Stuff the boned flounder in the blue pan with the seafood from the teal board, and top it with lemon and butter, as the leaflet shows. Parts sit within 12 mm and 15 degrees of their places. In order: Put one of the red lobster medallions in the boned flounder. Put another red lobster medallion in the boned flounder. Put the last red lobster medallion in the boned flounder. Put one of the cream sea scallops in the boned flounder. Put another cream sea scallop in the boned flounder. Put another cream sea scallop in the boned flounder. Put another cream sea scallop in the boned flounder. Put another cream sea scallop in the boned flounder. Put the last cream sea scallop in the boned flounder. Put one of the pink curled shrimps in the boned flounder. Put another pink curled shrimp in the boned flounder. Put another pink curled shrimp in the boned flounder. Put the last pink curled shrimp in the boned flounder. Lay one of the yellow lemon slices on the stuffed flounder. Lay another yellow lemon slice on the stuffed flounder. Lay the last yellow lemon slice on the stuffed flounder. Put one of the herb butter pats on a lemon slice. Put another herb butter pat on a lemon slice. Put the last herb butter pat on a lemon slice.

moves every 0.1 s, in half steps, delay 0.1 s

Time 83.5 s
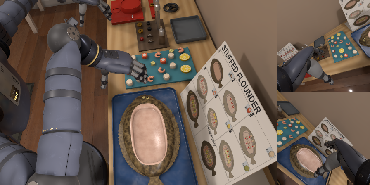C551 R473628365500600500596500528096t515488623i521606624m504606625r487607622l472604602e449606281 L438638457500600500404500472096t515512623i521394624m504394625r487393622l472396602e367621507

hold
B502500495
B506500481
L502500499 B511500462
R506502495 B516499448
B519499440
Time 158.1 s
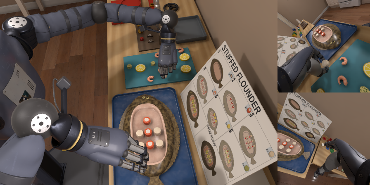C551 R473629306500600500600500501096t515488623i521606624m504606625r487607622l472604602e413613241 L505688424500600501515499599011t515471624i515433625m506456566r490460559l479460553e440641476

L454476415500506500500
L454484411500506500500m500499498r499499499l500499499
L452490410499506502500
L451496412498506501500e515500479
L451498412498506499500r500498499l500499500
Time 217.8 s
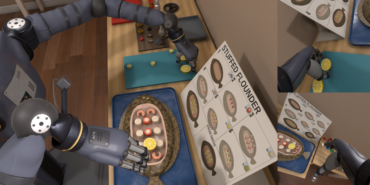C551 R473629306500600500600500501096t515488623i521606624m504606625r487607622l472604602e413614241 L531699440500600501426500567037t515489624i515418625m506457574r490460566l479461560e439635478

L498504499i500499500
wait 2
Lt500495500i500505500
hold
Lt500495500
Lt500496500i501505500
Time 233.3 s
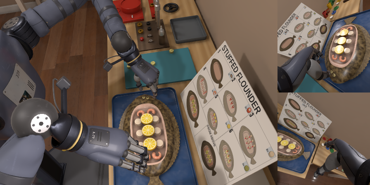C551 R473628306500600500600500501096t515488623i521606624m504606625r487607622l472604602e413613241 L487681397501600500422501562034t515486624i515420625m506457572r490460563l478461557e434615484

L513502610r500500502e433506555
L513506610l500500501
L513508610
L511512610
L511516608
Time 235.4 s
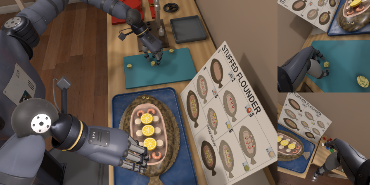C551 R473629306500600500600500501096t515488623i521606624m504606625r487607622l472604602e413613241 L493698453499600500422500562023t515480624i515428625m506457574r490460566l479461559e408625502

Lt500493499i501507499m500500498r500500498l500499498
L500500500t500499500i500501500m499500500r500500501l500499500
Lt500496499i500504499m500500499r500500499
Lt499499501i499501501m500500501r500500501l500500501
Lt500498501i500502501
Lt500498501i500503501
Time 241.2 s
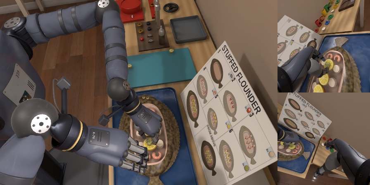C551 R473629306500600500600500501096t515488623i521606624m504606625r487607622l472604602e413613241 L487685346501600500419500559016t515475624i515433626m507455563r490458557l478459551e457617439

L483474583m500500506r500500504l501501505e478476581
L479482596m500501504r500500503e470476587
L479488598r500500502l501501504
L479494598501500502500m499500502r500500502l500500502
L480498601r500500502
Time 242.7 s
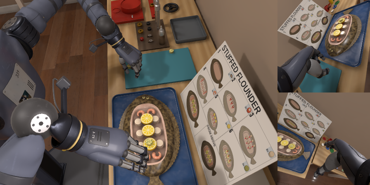C551 R473628306500600500600500501096t515488623i521606624m504606625r487607622l472604602e413613241 L470681423500600500419500559019t515477624i515429626m506457574r490460566l478461560e407618503

L481516597
L482518587
L485520571
L489520549
L493518529
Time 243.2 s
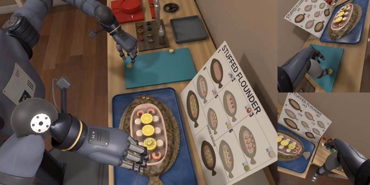C551 R473628306500600500600500501096t515488623i521606624m504606625r487607622l472604602e413613241 L465686447500600500419500559019t515477624i515429626m506457574r490460566l478461560e383624509

L498510514
hold
hold
hold
L501520498
L501540496
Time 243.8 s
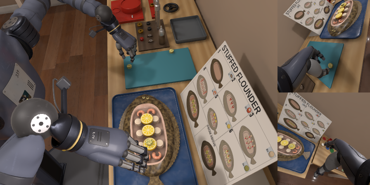C551 R473628306500600500600500501096t515488623i521606624m504606625r487607622l472604602e413613241 L464688451500600500419500559019t515477624i515429626m506457574r490460566l478461560e380625509

L501544498
L500536500
L500526500
L498516499
hold
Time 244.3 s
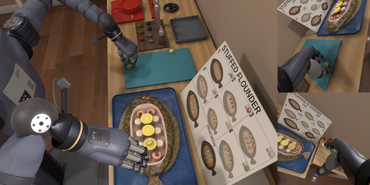C551 R473628306500600500600500501096t515488623i521606624m504606625r487607622l472604602e413613241 L465698451499600500419499559019t515477624i515429626m506457574r490460566l478461560e384626509

L500502500
hold
hold
Lt500496500i500506500
Lt500495500
Lt500495500i500507500
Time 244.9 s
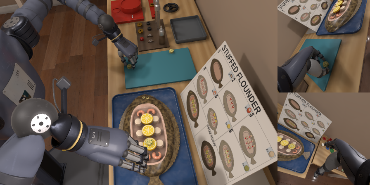C551 R473628306500600500600500501096t515488623i521606624m504606625r487607622l472604602e413613241 L465699451500600500419500559017t515476624i515431626m506457574r490460566l478461560e384626509

Lt500495500i500507500
Lt500496500i500507500
Lt500498500i500504499
Lt500494498i501507497m500500499r500500499l501500499
Lt501489497i502511496m500500497r500500497l501500497
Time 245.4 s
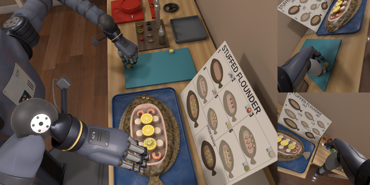C551 R473628306500600500600500501096t515488623i521606624m504606625r487607622l472604602e413613241 L465699451500600500419500559010t515472625i515438626m506457574r490460566l478461560e384626509

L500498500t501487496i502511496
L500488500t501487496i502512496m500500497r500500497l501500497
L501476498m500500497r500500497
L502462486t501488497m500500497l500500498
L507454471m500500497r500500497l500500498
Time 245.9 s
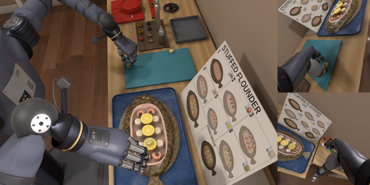C551 R473628306500600500600500501096t515488623i521606624m504606625r487607622l472604602e413613241 L465695450500600500419499559008t515471624i516439625m507456569r490460561l479461556e383626509

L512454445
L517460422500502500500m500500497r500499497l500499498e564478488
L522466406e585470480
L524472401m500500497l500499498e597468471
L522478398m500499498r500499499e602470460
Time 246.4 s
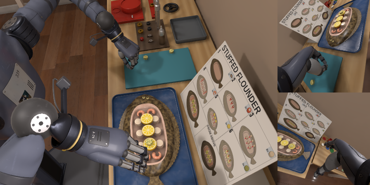C551 R473629306500600500600500501096t515488623i521606624m504606625r487607622l472604602e413613241 L469685431500600500419500559000t516461622i517449622m507456565r490459558l479460553e396621506

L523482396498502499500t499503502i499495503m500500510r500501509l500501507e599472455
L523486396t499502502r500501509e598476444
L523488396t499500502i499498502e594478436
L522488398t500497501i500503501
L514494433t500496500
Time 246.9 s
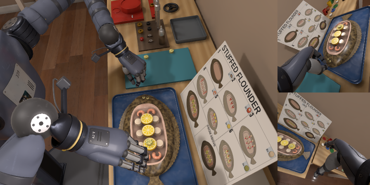C551 R473629306500600500600500501096t515488623i521606624m504606625r487607622l472604602e413613241 L476680403500600500420500560000t515463624i516445626m507456574r490460566l478461559e424614492

L505498476t500495500i500505499
Lt501496499i501506498m500500499
L499500504500500500500t501492497i502509497m500500498r500500498l501500499
L500498506t501495498i501506498
L502492515t500505500i499495500r500500499
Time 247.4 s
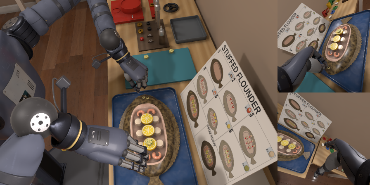C551 R473628307500600500600500501096t515488623i521606624m504606625r487607622l472604602e413613241 L477680397500600500420500560000t515459624i517448626m507456573r490460565l479461559e432613486

L504490537t500515500i498482501m500500501r500500501l500500501
L506494558t500516500i498482500
L507498580t500512500
L510502597
L514506605e424516550
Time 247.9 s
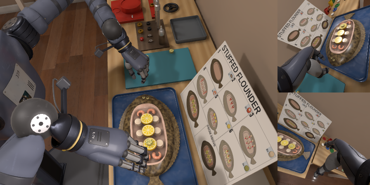C551 R473628306500600500600500501096t515488623i521606624m504606625r487607622l472604602e413613241 L479678412500600500420500560017t515475624i515431626m507456574r490460566l479461559e422614494

L514510607e430514539
L512512606e434516532
L512514606500500500500e440520526
L514514607e446516521
L512518606
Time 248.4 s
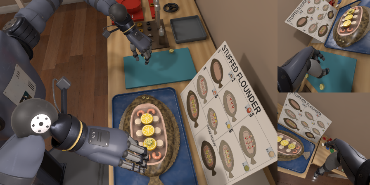C551 R473629306500600500600500501096t515488623i521606624m504606625r487607622l472604602e413614241 L482681441500600500420500560019t515477624i515430626m507456574r490460566l479461559e403619504

L510522597
L510522584
L509520561
L505520539
L502516520
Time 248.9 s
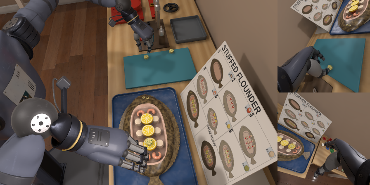C551 R473628306500600500600500501096t515488623i521606624m504606625r487607622l472604602e413614241 L484687464500600499420500560019t515477624i515430626m507456574r490460566l479461559e394623507

hold
hold
L500502500
L501518498
L501536496501500498500
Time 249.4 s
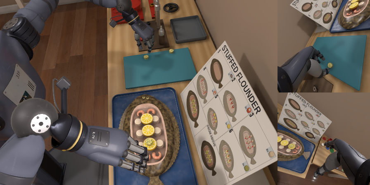C551 R473628306500600500600500501096t515488623i521606624m504606625r487607622l472604602e413614241 L485689465500600500420500560019t515477624i515430626m507456574r490460566l479461559e394623507

L503542497
L502536499
L500526500
L498518499
hold
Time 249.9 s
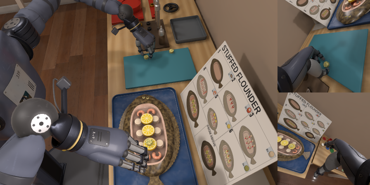C551 R473629306500600500600500501096t515488623i521606624m504606625r487607622l472604602e413614241 L485698465500600500420500560019t515477624i515430626m507456574r490460566l479461559e396625507

hold
hold
Lt500495500i500506500
hold
Lt500495500i500506500
Lt500496500i501506500
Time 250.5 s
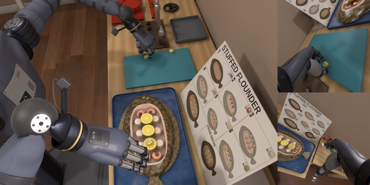C551 R473628306500600500600500501096t515488623i521606624m504606625r487607622l472604602e413614241 L485699465501600500420500560012t515472624i515435626m507456574r490460566l479461559e397625507

Lt500496500i501506500
Lt500499500i500503499
Lt501494498i501506497m500500499r500500499l500500499
Lt501490497i502510496m500500497r500500497l500500497
L500494500t501488497i502511497
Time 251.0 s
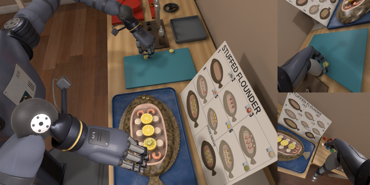C551 R473628306500600500600500501096t515488623i521606624m504606625r487607622l472604602e413614241 L485699465501600500420500560010t515472625i515438625m507456574r490460565l479461559e397625507

L500484500m500500497r500500497l501500497
L500470492m500500497r500500497
L500456479m500500497l501499498
L499452456m500500497r500500497l500500498e507482496
L500458431
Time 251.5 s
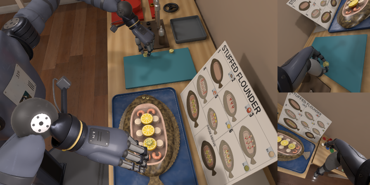C551 R473628306500600500600500501096t515488623i521606624m504606625r487607622l472604602e413614241 L485691461501600500420501560008t515470624i516438625m507456568r491460560l479460554e396624507

L502464411m500500497r500499497l500500498
L501472400
L500476398499502502500m500500497
L500480396m500499498r499499499l500499499
L500484396e567474466
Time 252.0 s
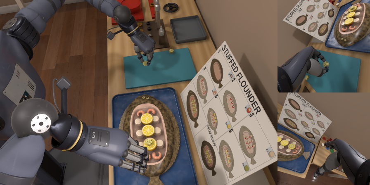C551 R473629306500600500600500501096t515488623i521606624m504606625r487607622l472604602e413614241 L485683436500600500420500560008t515470624i516438625m507456564r491459557l479460552e406619503

L499486393e568472460
L499488393r500498499l500499499e571476452
L499492393
L500492396
L500494396
